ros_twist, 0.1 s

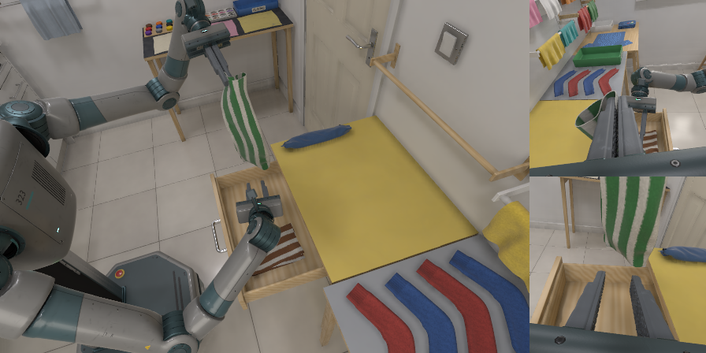R 658 8 877, 13 90 -41, 99 -15 0, 36. L 653 140 1200, 15 -90 -41, -99 -17 0, 3. Base. Camera 582 -583 1641, 12 63 -77, 95 -29 -9

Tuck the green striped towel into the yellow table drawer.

right_twist: {linear: {x: -0.008, y: -0.098, z: 0.040}, angular: {x: 0.00, y: 0.00, z: 0.00}}
right_gripper: {position: 0.036}
left_twist: {linear: {x: 0.000, y: 0.000, z: 0.000}, angular: {x: 0.00, y: 0.00, z: 0.00}}
left_gripper: {position: 0.000}
cmd_vel: {linear: {x: 0.000, y: 0.000}, angular: {z: 0.00}}
